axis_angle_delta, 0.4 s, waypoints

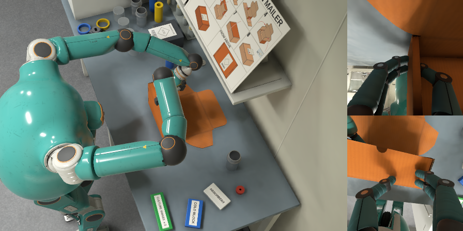R 438 -54 166, 10 -3 -99, 25 -97 5, 40, tips 0 -29 145, 12 29 147, -12 29 147. L 445 126 34, -73 0 -68, 0 -100 1, 3, tips 0 22 144, 12 1 144, -12 1 143. Base. Camera 71 -927 1662, 22 48 -85, 94 -35 4

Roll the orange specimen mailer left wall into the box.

right position: -1.1 -7.6 2.5; rotation: -0.73 -0.60 -0.34 0.1; gripper: 8.3; thumb: 0.0 -2.2 0.0; index: 0.0 2.0 0.0; middle: 0.0 2.1 0.0
left position: 0.1 0.0 0.0; rotation: -0.08 -0.99 0.08 0.5; gripper: 0.0; thumb: 0.0 -1.3 -0.5; index: 0.0 0.9 -0.5; middle: 0.0 0.8 -0.5
base: 0.0 0.0 0.0
